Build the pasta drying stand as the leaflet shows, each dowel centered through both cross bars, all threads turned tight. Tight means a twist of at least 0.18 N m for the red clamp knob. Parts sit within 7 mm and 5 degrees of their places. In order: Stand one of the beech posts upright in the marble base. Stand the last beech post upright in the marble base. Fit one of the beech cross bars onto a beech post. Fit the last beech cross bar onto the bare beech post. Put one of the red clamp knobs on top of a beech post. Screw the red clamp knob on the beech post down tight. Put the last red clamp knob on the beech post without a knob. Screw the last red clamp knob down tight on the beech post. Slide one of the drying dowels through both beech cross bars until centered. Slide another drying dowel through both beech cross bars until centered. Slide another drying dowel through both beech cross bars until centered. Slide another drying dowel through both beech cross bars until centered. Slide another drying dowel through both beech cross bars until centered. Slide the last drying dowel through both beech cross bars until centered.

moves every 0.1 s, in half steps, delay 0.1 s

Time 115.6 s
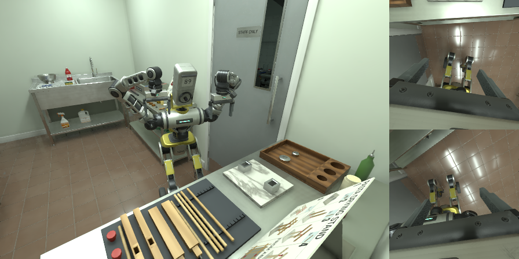C526 R454586478501600500405500469110e393558507 L539591480500600500405500469110e566556544

hold
R500498500 L500498500
R500490500e500490500 L500490500e500490500
R500482500e500480500 L500482500e500480500
R500474500e500472500 L500474500e500472500
R500466500e500466500 L500466500e500466500
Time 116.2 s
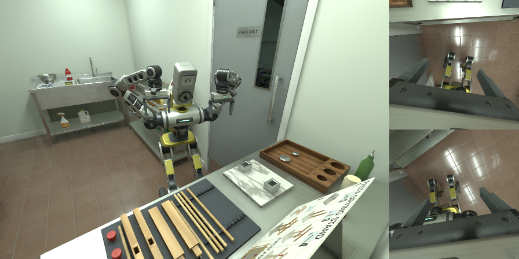C526 R454584478501600500405500469110e393556507 L539588480500600500405500469110e566553544

R500456500e502460501 L500456500e498460499
R500448500e504456500 L500448500e497458498
R500452500e503458499 L500452500e498458499
R500460500e500460500 L500460500e500460500
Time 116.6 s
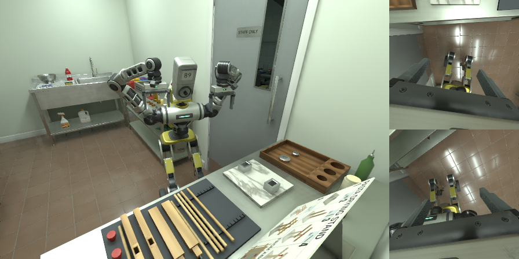C526 R454574478501600500405500469110e394547507 L539579480500600500405500469110e566545544

R500462500e500460500 L500462500e500460500
R500460500e500460500 L500460500e500460500
R500458500e500460500 L500458500e500460500
R500462500e500460500 L500462500e500460500
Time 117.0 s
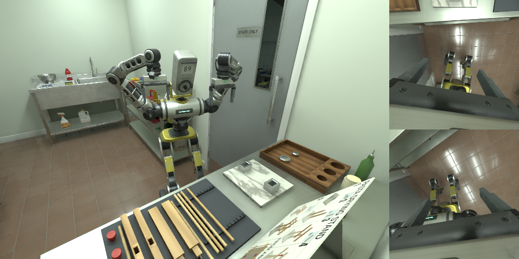C526 R454566478501600500405500469110e394538507 L539571480500600500405500469110e565536544

R500462500e500460500 L500460500e500460500
R500462500e500460500 L500460500e500460500
R500462500e498460499 L500462500e503460499
R500460500e500460500 L500462500e503460499
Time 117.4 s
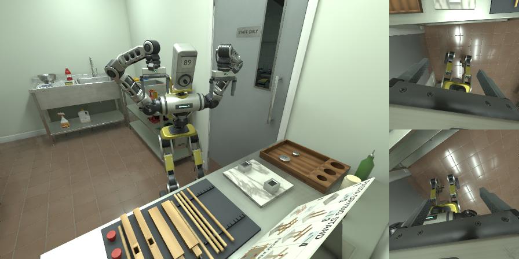C526 R454556478500600500405500469110e394529507 L539560480500600500405500469110e565527544

R500460500e500460500 L500462500e500460500
R500460500e500460500 L500460500e500460500
R500458500e500460500 L500458500e498458499
R500460500e500460500 L500460500e500460500
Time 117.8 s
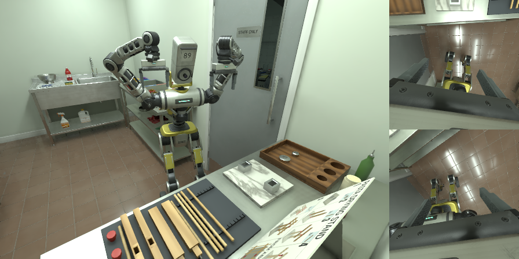C526 R454547478500600500405500469110e394520507 L539552480500600500405500469110e566518544

R500462500e500460500 L500462500e500460500
R500462500e500460500 L500462500e500460500
R500458500e500460500 L500458500e500460500
R500460500e500460500 L500460500e500460500
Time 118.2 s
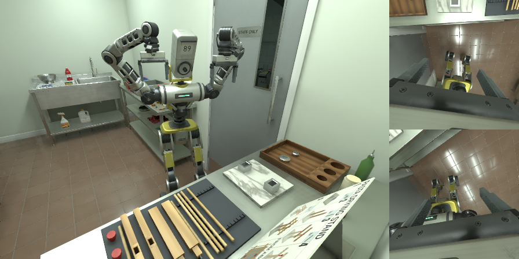C526 R454539478500600500405500469110e394511507 L539543480500600500405500469110e566509544

R500460500e500460500 L500460500e500460500
R500460500e500460500 L500460500e500460500
R500462500e500460500 L500460500e500460500
R500464500e498462499 L500464500e502460501
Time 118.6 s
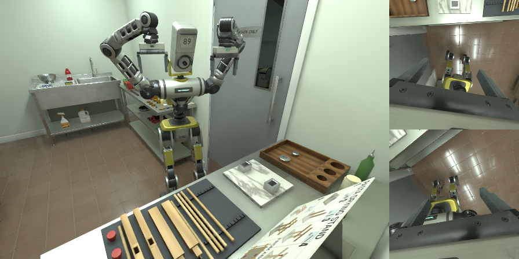C526 R454531478501600500405500469110e394502507 L539535480500600500405500469110e566500544

R500468500e496462500 L500470500e503460502
R500478500e496468500 L500478500e503468502
R500488500e497482501 L500486500e502482501
hold
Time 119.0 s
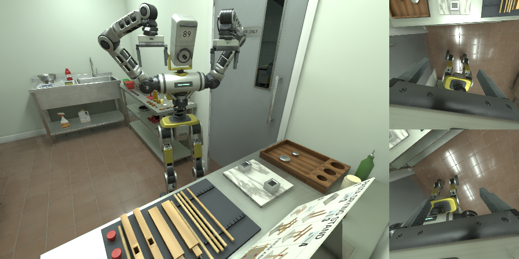C526 R454523478500600500405500469110e393494507 L539527480500600500405500469110e566492544

hold
hold
B504500498
R500498500 B514500495
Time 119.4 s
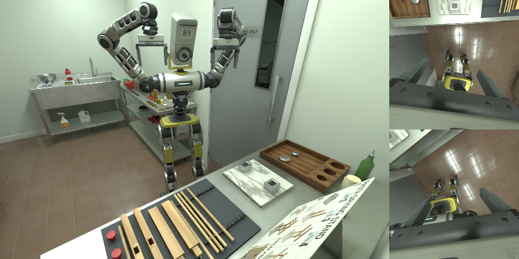C526 R454522478501600500405500469110e393494507 L539526480500600500405500469110e566491544

B528500491
B540499486
B549499482
B556499480
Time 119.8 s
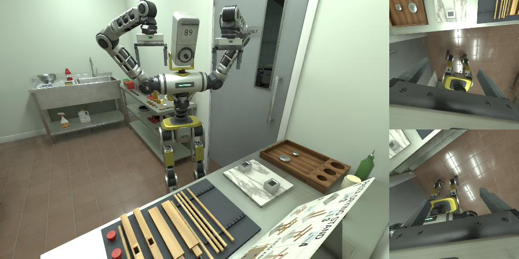C526 R455522466500600499404500472110e395494499 L541526465500600500404500472110e569491531

L498500499 B560499479
B562499478
R498500499 B560499478
B555499480
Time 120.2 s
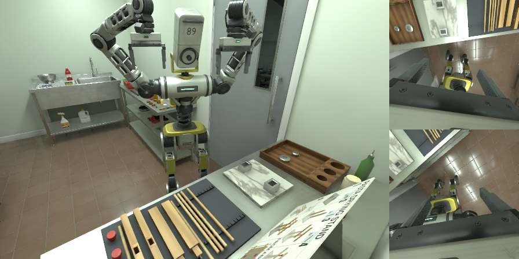C526 R457522441500600500402500478110e399494479 L542526435500600500402500478110e574491500

B548499482
B539499486
R501498503 L501498503 B528500490
B515500495
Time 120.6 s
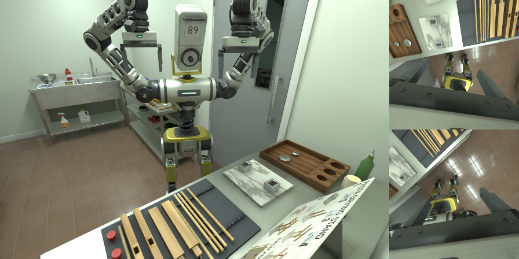C526 R456522423500600500401500483110e401494463 L541527412500600500401500483110e577491474

B504500500
L500498507 B499500509
B499500521
B501500532
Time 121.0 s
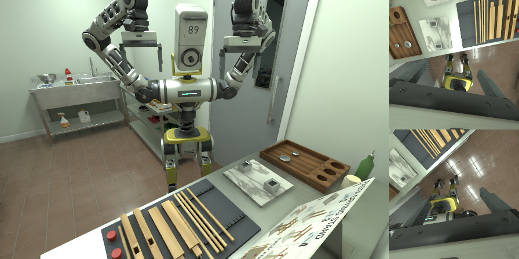C526 R458522421501600499402500482110e402494459 L542526412500600500402500482110e578491470

B502500542
R503500499 L503500499 B502500552
R502500501 B502500560
B502500566
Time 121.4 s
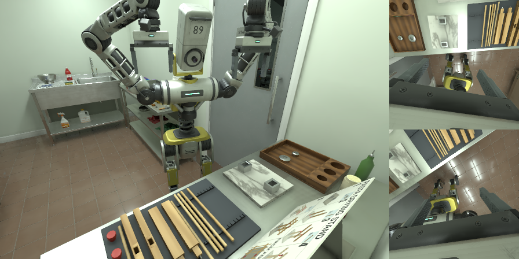C526 R469522416501600500405500468110e407494448 L555526419500600500405500468110e581491481

B502500571
L500500500 B502500575
B502500577
R502500501 B502500577
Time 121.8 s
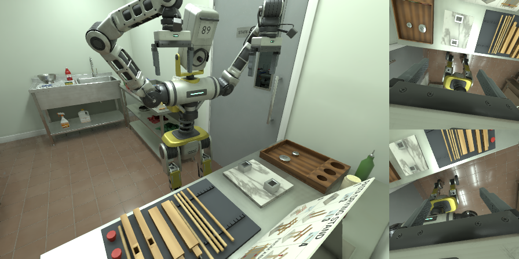C526 R489522412501600500415500448110e421494430 L571526434500600500415500448110e583491500

B501500575
B501500571
B502500566
B502500560
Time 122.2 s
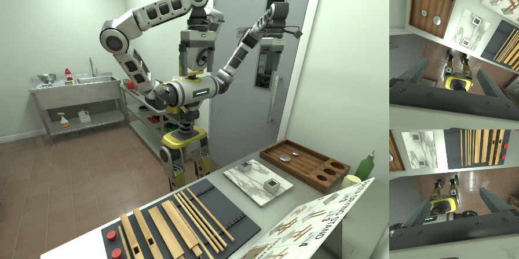C526 R508522413501600500428500430110e439494414 L584526453500600500428500430110e580491520

B501500552
R498500499 B501500542
B501500532
L498500499 B500500522
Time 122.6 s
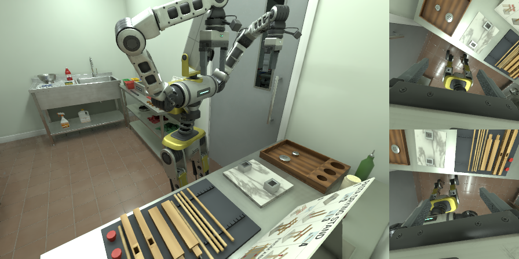C526 R520522416500600500439500421110e453494406 L590526465500600500439500421110e576491533

R498500499 L499500497 B500500510
hold
hold
hold
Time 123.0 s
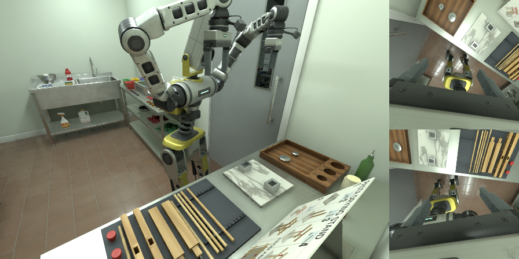C526 R523522417501600500442500419110e457494404 L591526469500600500442500419110e574491536

L500500500
hold
hold
R488520490506514502500
R475544479513530501460
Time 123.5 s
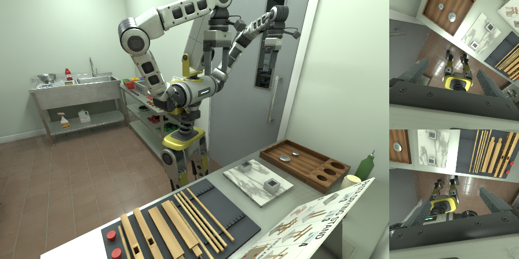C526 R523523416501600500441501419110e457494404 L591526469500600500442500419110e574491536

R462570471522546500460
R452590467526556500460
R451604473526554500468
R454610482525546497500
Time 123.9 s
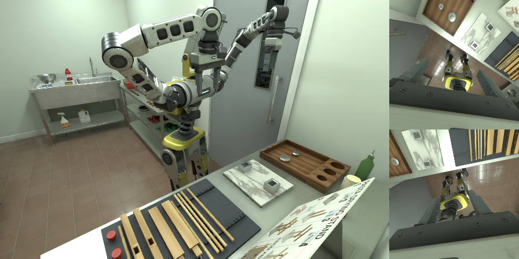C526 R514540410503598517416512447050e445504396 L591526469500600500442500419110e574491536

R460614484523536498500
R467616481521526501500
R474616474519514503500
R478616467518504505500
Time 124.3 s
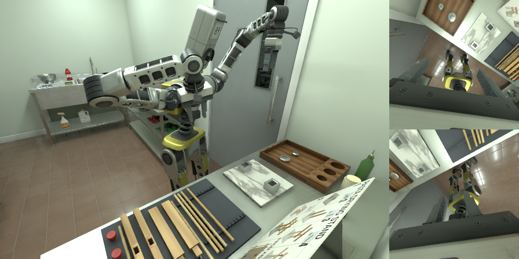C526 R506565406510594533406520472042e432531385 L591526469500600500442500419110e574491536

R482612458518496509500
R483606449516490513500
R483590449516486513500e496520502
R484574451514486511500e498436499
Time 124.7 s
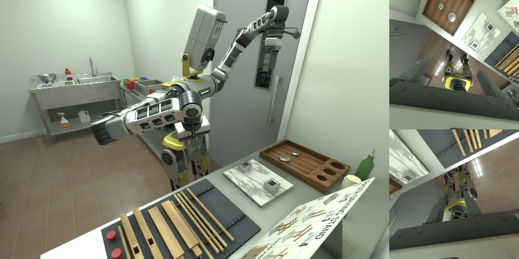C526 R502590396502589546406517471042e433562380 L591526469500600500442500419110e574491536

R484566451511488512500e516382494
R482564450511488512500
R481560448513486513500
R480560446513484513500
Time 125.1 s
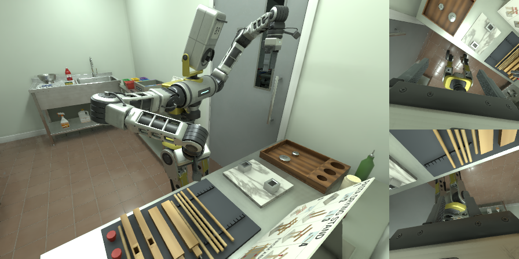C526 R498604386489583555408512463042e436543379 L591526469500600500442500419110e574491536

R471566441515484517500
R464570434519482519500e614488471
R462568430518480521500e622510474
R464562434514482519500e613536480
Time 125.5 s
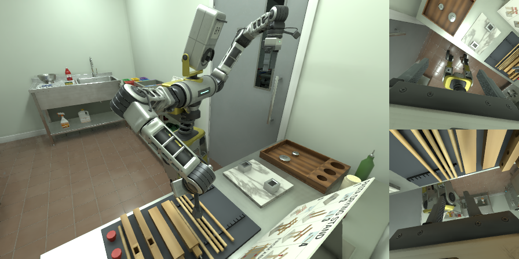C526 R491619372470573562412505452042e457536373 L591526469500600500442500419110e574491536

R474540459510488511500e575528491
R488514485e530510498
hold
hold
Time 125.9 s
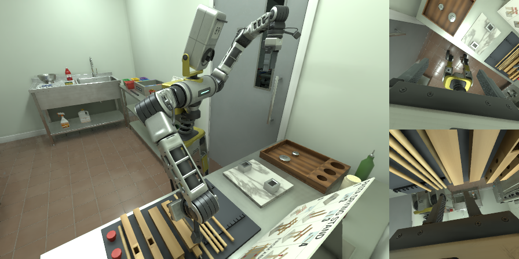C526 R487626364461566564416502446042e474542371 L591526469500600500442500419110e574491536

R482490488493500493500
R462482478487500487500e427480506
R453480481486500481500
R454482490486500481500
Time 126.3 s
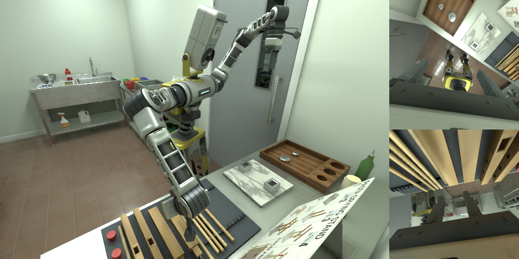C526 R482623361466573559416504446042e466539371 L591526469500600500442500419110e574491536

R465490503488500485500e410500521
R478498516490500489500e423514519
R481502521492500490500e425522523
R484506528492500490500e433528523
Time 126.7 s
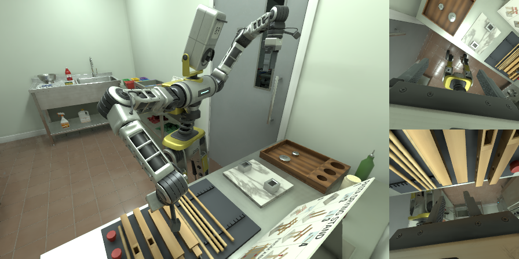C526 R475622363474581552417509445042e446539376 L591526469500600500442500419110e574491536

R490518541493498493500
R495526552494498494500
R502530544500498500500
R508532529506500506500e492554495
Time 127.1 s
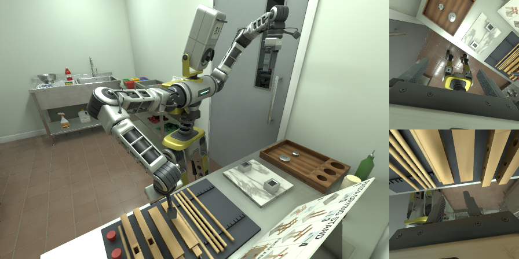C526 R473625371478585548418511444042e436540380 L591526469500600500442500419110e574491536

R500526507506502509500e478590500
R501514491506502509500e478604508 Le500500500
R515508488506498509500e501604503
R523506486506496509500
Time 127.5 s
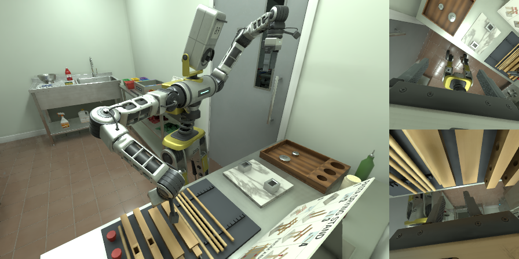C526 R473630374475582552417509445042e432555381 L591526469500600500442500419110e574491536

R519506486506498509500
R511504486506498509500
R514502485508498510500e538536489
R517498480508500510500e542510482
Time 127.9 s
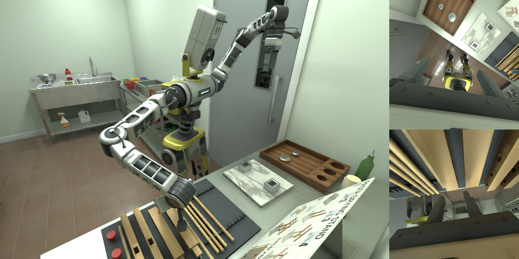C526 R478632370467576556417506444042e437572380 L591526469500600500442500419110e574491536

R517496478508500510500e542490479
R516496479508498510500e546480477
R516496479506498509500e548478477
R517494478506500509500e553474477
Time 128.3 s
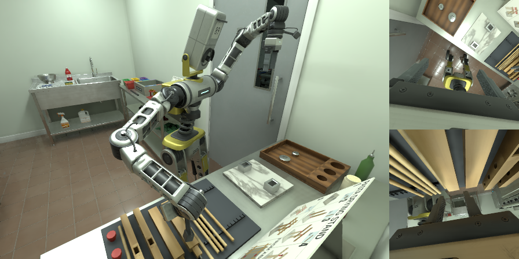C526 R481631366462570560417503444042e447572376 L591526469500600500442500419110e574491536

R519492474510500511500e562474481
R516492475507498512500e563476484
R508494484e537484491
hold
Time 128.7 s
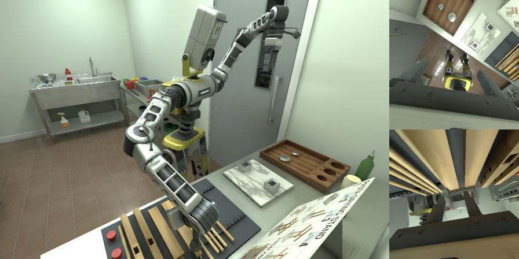C526 R485629360456563564418500443042e460567371 L591526469500600500442500419110e574491536

hold
R499502502
R500506500
R502522501502502501500
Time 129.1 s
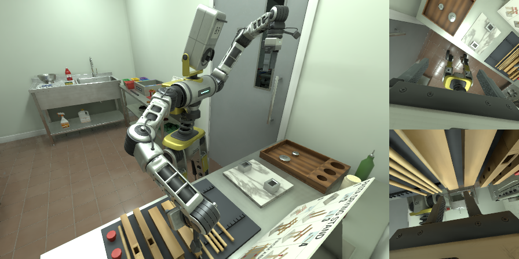C526 R485629360456564563418500443042e461566371 L591526469500600500442500419110e574491536

R503536499
R503540499
R503534499
R502524501
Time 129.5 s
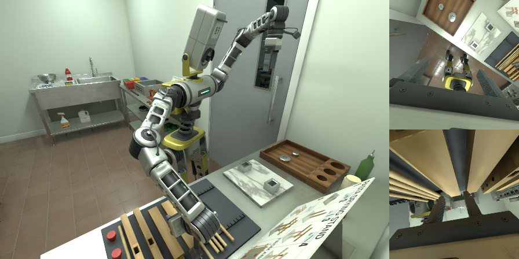C526 R486637360456563564417500444042e465569371 L591526469500600500442500419110e574491536

R502518501
R500516500
R498514499
hold
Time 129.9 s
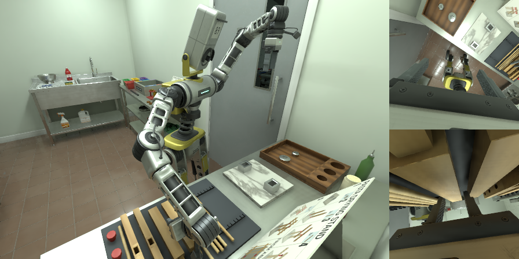C526 R486641360456563564417500444042e467572371 L591526469500600500442500419110e574491536

hold
R502500501500500500460
R500500500500500500460
R500500500500500500490
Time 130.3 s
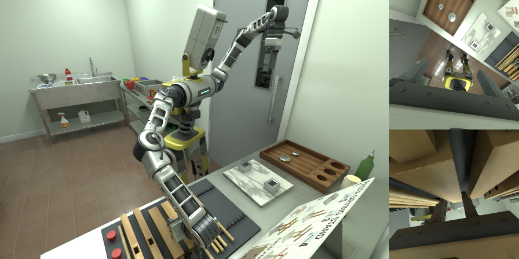C526 R486641360456563564417500444033e467572371 L591526469500600500442500419110e574491536

R500500500500500500490
R500500500500500500490
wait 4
R500476500
R503454502498500499500
R516444508496502495500
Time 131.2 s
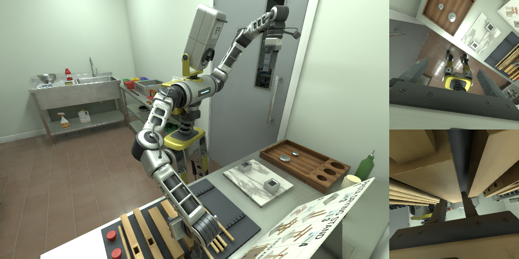C526 R486638360456563564417500444033e466571371 L591526469500600500442500419110e574491536

R531448515491502492500
R555458526483502486500
R580468538477504480500
R596472543473504475500
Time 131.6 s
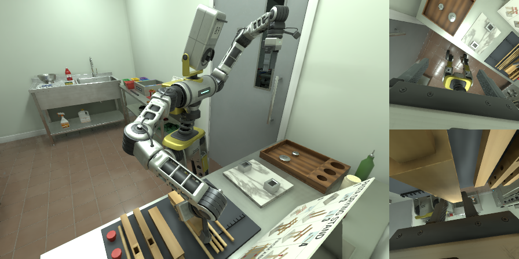C526 R495628365463573557417501445033e459565371 L591526469500600500442500419110e574491536

R604472546471506474500
R608474546469506475500e512480496
R611474545467506474500
R609474544466506476500
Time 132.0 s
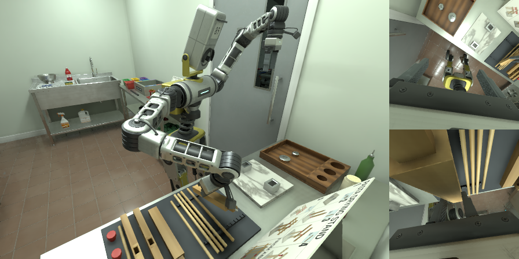C526 R518622375480590539415504447033e460561371 L591526469500600500442500419110e574491536

R609474544464506474500
R610472543462506473500
R610472540460506474500
R608472539455506473500
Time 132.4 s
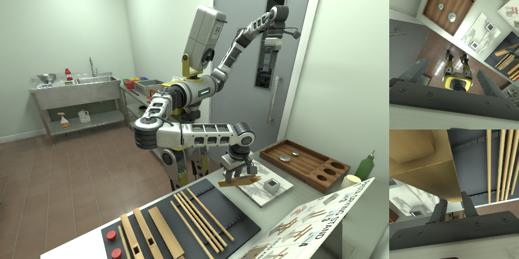C526 R543616385499599512414506450033e469559369 L591526469500600500442500419110e574491536

R610470540452506474500
R610468540451504473500
R607468538448502474500e614478530
R600470533450500477500e610476540 Le500500500
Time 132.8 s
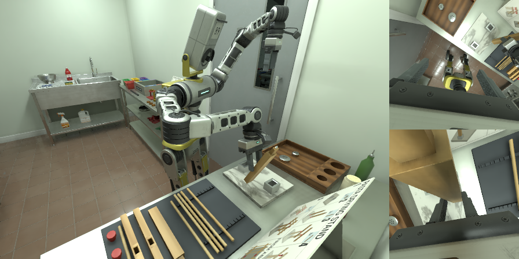C526 R567609393519595476413505450033e490556372 L591526469500600500442500419110e574491536

R590476530455498481500
R569490523466498486500
R547502516479498489500
R525520509489498495500
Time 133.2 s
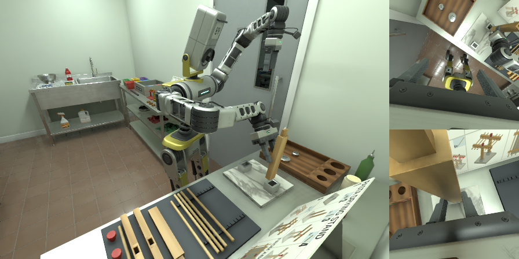C526 R585606400531581449414501449033e511552381 L591526469500600500442500419110e574491536

R512526503494500498500
R504520500
hold
R497500501
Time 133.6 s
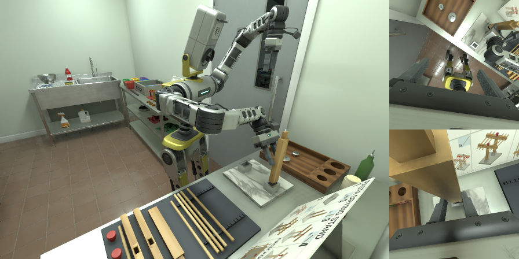C526 R587610400532578446414500449033e516554384 L591526469500600500442500419110e574491536

hold
hold
R498506499501498498500
R498516499
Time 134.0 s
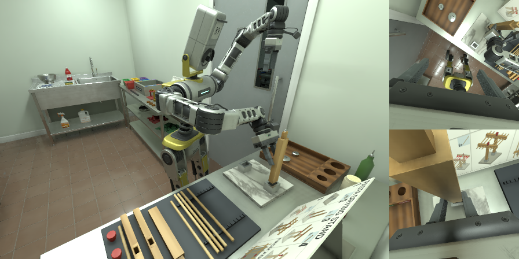C526 R587610400532578446414500449033e516554384 L591526469500600500442500419110e574491536

R497520501
R499520502
R500526500
R500532500
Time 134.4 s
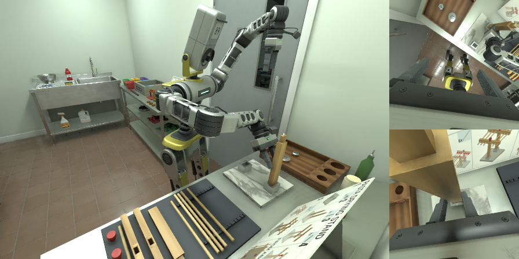C526 R587615400533578447415501448033e515556383 L591526469500600500442500419110e574491536

R500532500
R500530500
R500518500
hold
